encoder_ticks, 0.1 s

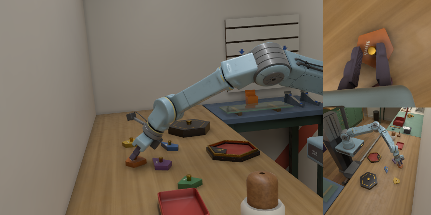R joints -23 68 -51 73 61 29 153, 806 -64 34, 58 -26 -77, -41 -91 -1, 24. Torso joints 491. Camera 827 1020 404, -10 -97 -20, -99 12 -7
1787,2825,1471,2878,2741,2374,3789,24,491

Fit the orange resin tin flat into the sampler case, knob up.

1786,2830,1468,2874,2741,2370,3793,24,491
